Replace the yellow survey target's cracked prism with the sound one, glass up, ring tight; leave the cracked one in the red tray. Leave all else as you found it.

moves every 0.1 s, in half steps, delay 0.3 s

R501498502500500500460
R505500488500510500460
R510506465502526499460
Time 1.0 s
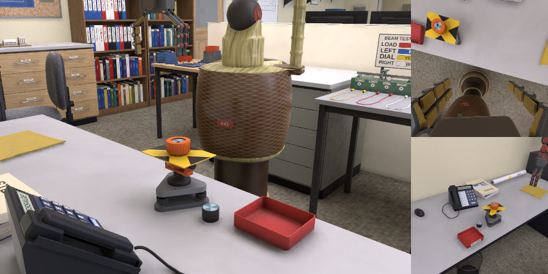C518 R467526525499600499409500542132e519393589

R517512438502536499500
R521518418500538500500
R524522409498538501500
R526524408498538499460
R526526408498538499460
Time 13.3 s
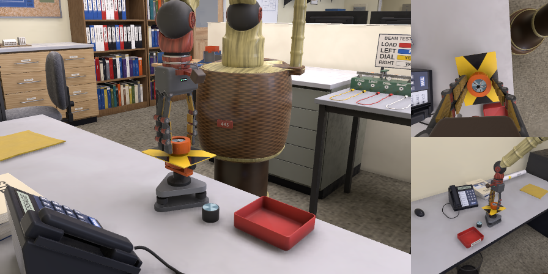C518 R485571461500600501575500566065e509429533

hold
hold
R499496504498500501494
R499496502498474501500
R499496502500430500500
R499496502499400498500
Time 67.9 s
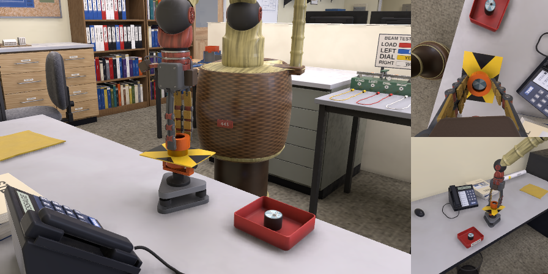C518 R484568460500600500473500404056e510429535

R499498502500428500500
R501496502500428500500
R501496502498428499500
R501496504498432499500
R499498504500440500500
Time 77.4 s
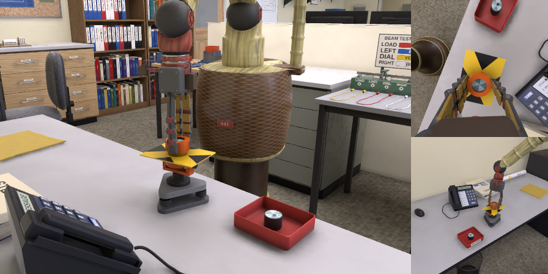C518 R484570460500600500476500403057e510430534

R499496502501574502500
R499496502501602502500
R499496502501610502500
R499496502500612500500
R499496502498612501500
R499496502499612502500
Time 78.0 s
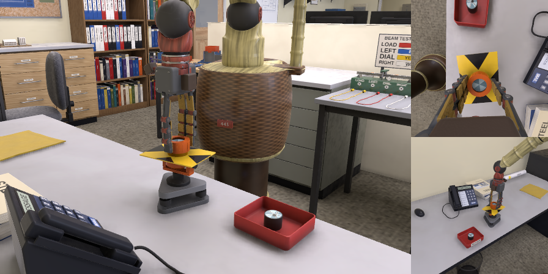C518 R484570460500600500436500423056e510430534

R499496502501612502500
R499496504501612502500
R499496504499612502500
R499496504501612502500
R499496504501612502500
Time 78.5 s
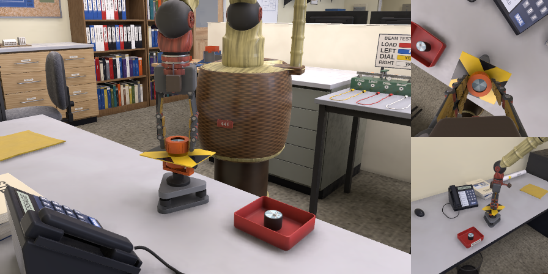C518 R484570460500600500401500517056e510430534

R499496504501612502500
R499496504501612502500
R499496504502612501500
R499496504502612501500
R499496504502612501500
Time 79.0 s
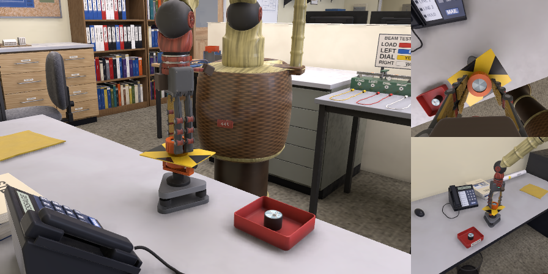C518 R484571460500600499465501594056e510430535

R499496504502612499500
R499496504502612499500
R499496504502612499500
R499496504502612501500
R499496504502612501500
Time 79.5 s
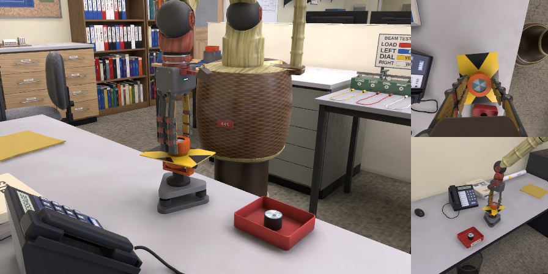C518 R484571460500600499563501577056e510430535

R499496504502582499500
R499496504500538500500
hold
hold
R499496504500500500510
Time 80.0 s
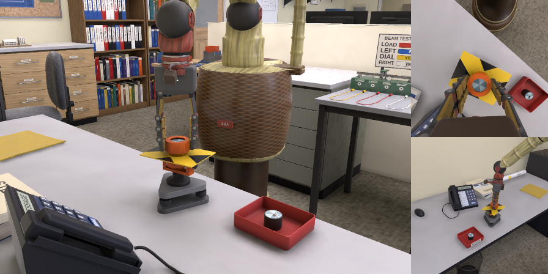C518 R484571460500600500600500493056e510430534

R499496504500500500509
hold
hold
hold
R501498502
R501498502500498500500
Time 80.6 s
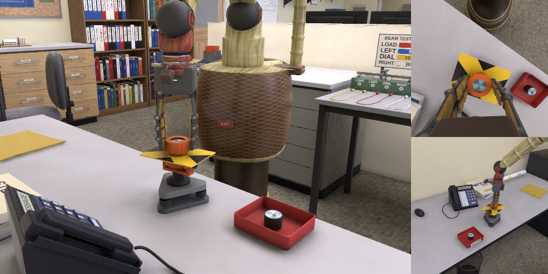C518 R484571460500600500599500488059e510430534

R501496502500470500500
R499496502500426500500
R499496504499398498500
R499496504499390498500
R499496504499388498500
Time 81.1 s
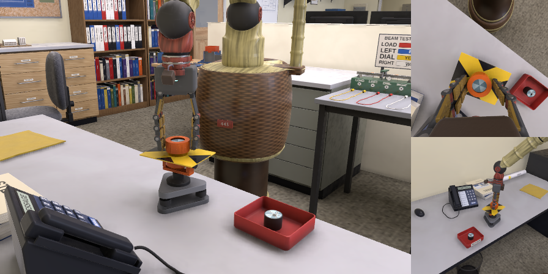C518 R485571460500600500600500496065e510430534

R499496502500388500500
R499496502500388500500
R499496502499388498500
R499496502499388498500
R499496502499388498500
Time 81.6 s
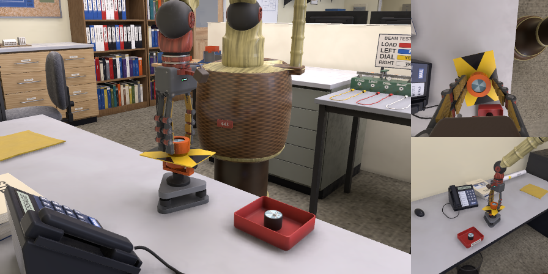C518 R484571461500600500557500582065e510430534

R499498502500388500500
R499498502500388500500
R499496502499388498500
R499496502499388498500
R499496502499388498500
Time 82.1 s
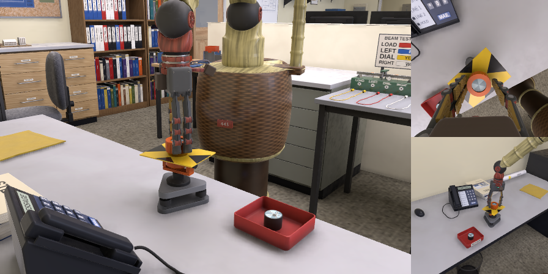C518 R484571460500600500458500591065e510430534

R499498502500388500500
R499496502498388501500
R501496502498388499500
R499496502499388498500
R499496502500388500500
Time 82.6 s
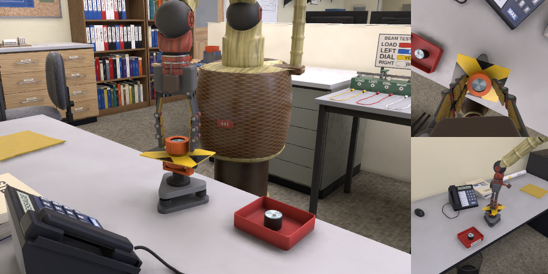C518 R484571460500600500400500509065e510430534

R499498502500390500500
R501496502500390500500
R501496502499418498500
R501496502499462498500
R499498502500490500500
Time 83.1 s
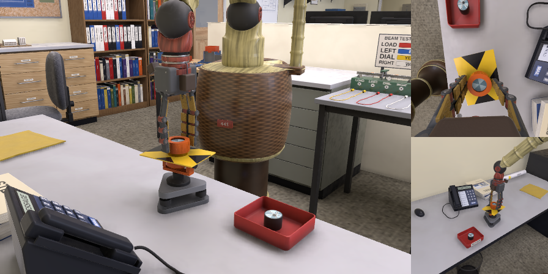C518 R484571460500600500442500419065e510430534

hold
R499496504498502501487
R499496504
hold
hold
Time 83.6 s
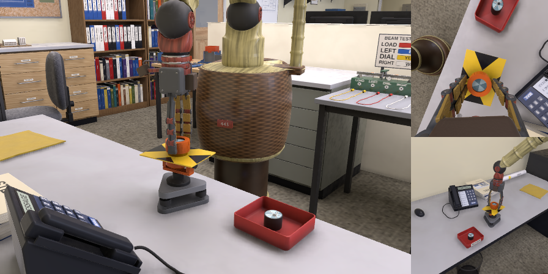C518 R484571460500600500477500403065e510431534

hold
hold
hold
R499498504502528499494
R499498504500574500500
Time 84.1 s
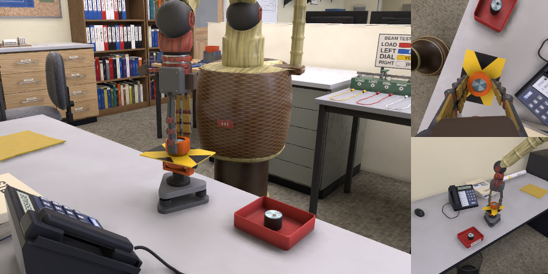C518 R484571460500600499476499403057e510430534

R499498504500602500500
R499498502500610500500
R499498502500612500500
R499498502500612500500
R499498502500612500500
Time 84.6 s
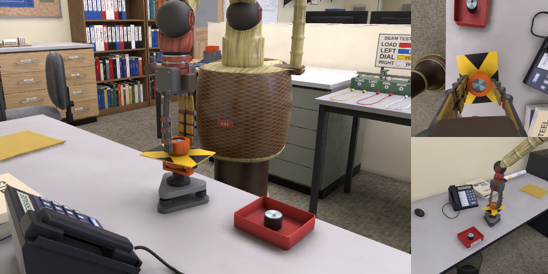C518 R484571460500600500436500423056e510430534

R499498502500612500500
R499498502500612500500
R499498502501612502500
R499498504501612502500
R499498504501612502500
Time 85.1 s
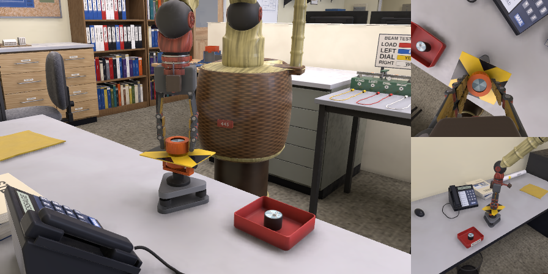C518 R484571460500600500401500517056e510430534

R497498505500612500500
R497498505500612500500
R497498505502612501500
R499498504502612501500
R499498504502612501500
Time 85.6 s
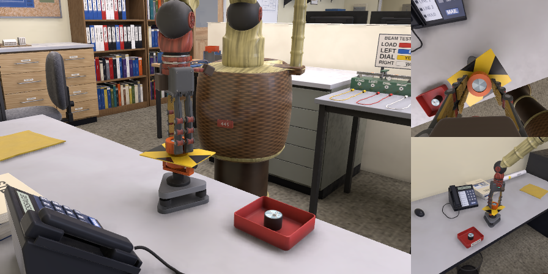C518 R484571460500600499465501594056e510430535

R499498504501612502500
R499498504500612500500
R499498504502612499500
R499498504502612499500
R499498504502612501500
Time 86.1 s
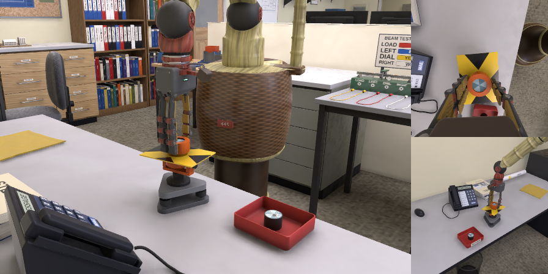C518 R485571460500600499563501577056e510430534

R499498504500584500500
R499498504500538500500
hold
hold
R499498504502500499510
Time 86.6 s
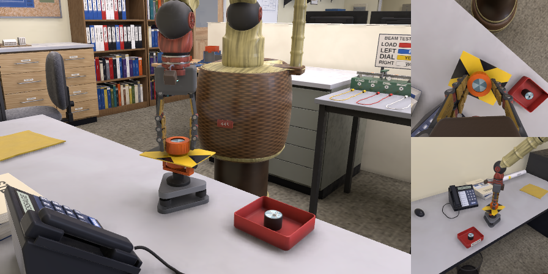C518 R484571460500600499600500492056e510430534

R499498504502500499509
hold
hold
R499496504
hold
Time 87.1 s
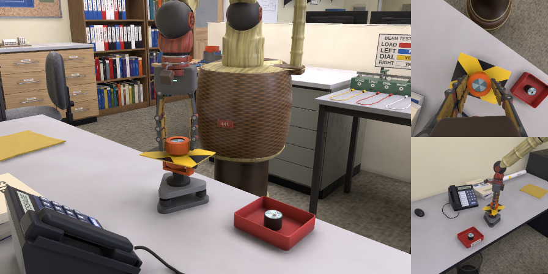C518 R484571460500600500599500487056e510430534

R501496502498490501500
R501496502498452501500
R499496502500416500500
R499496502500400500500
R499498502499396498500
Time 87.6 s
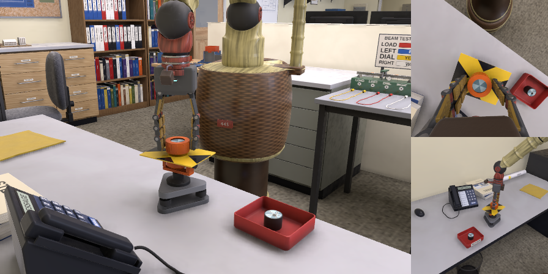C518 R484571460500600500600500490065e510430534

R499496504499396498500
R499496502500396500500
R499496502500396500500
R499496502499396498500
R499496502499398498500
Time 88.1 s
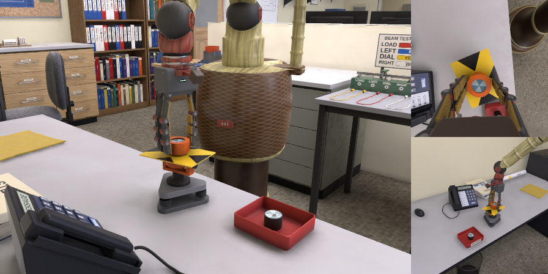C518 R484571461500600500571500571065e510430534

R499496502500398500500
R499498502500396500500
R499498502500396500500
R499496502499396498500
R499496504499396498500
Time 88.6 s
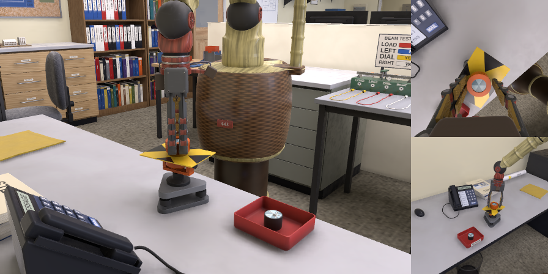C518 R484571460500600500482500598065e510430534

R499496502500398500500
R499496502500398500500
R499496502499396498500
R499498502499396498500
R499498502498396501500
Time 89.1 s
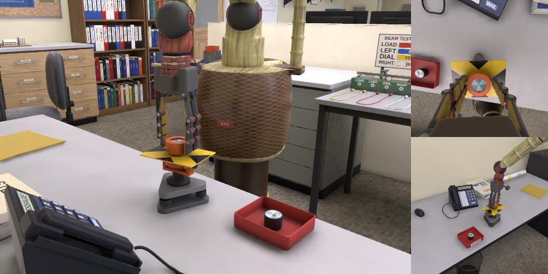C518 R484571461500600500409500541065e510430534

R501496502498396501500
R501496502500398500500
R499496502499408498500
R499496502499444498500
R499496502500480500500
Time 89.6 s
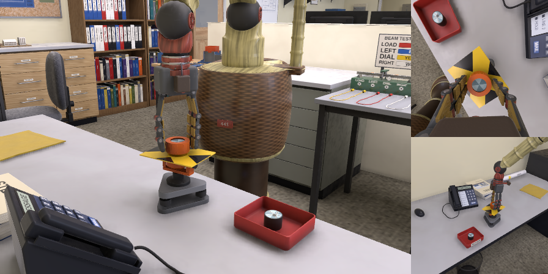C518 R484571461500600500414500448065e510430534

hold
hold
R499498502500502500480
hold
hold
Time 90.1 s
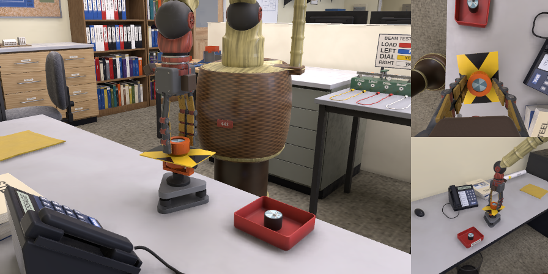C518 R484571460500600500445500417065e510430534

hold
hold
hold
hold
R501496504
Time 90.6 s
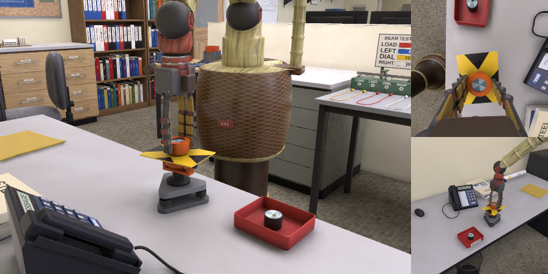C518 R484571460500600500444500417057e510431534

R501496504500508500500
R501496504500546500500
R501496502500584500500
R501496502500600500500
R501496502498604501500
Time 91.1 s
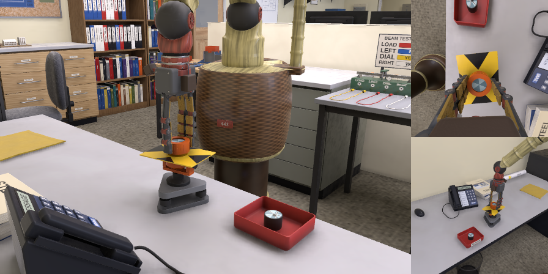C518 R484571460500600500443500418056e510431534

R501496502498604501500
R501496502501602502500
R499496502501602502500
R498496501501602502500
R498496501501602502500
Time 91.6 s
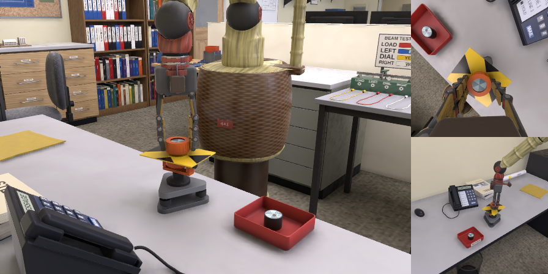C518 R484571461500600500400500492056e510431534

R499496502501602502500
R499496502501604504500
R499496502501604504500
R499496502501602502500
R497496503502602501500
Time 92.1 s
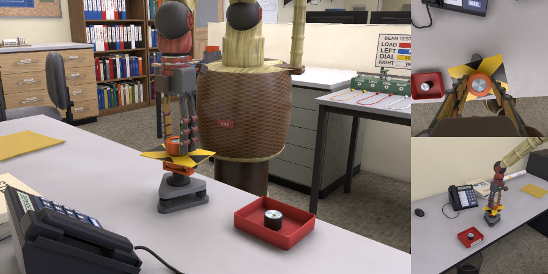C518 R485571460501600500435501576056e509431534

R497496503502602501500
R497496503502602501500
R497498503502604501500
R497498505502600499500
R497500505502586499500
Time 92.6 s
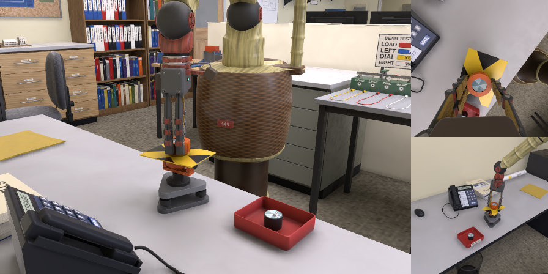C518 R485571460500600499525501597056e510430534

R497500505502568499500
R497498505502552499500
R497498505502540499500
R497498505502530499500
R497498505502524499500
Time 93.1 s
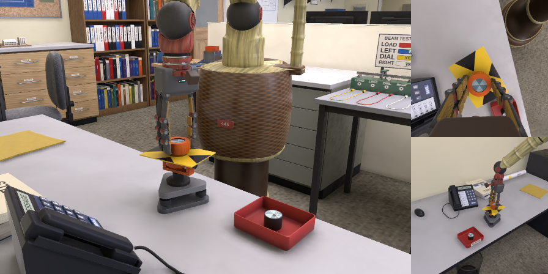C518 R485571460500600499588501547056e510431534

R497498505502516499500
R497498505500510500500
R497498505500508500500
R497498505500506500500
R497498505500506500500
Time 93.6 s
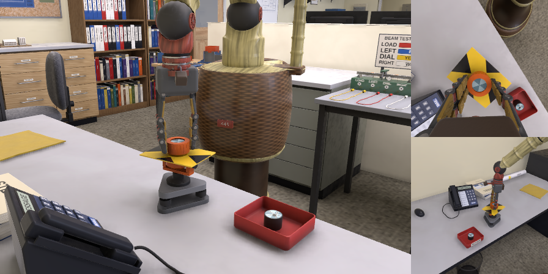C518 R485571460500600500597500523056e510431534

R497498505500508500500
R499496502500500500500
hold
hold
hold
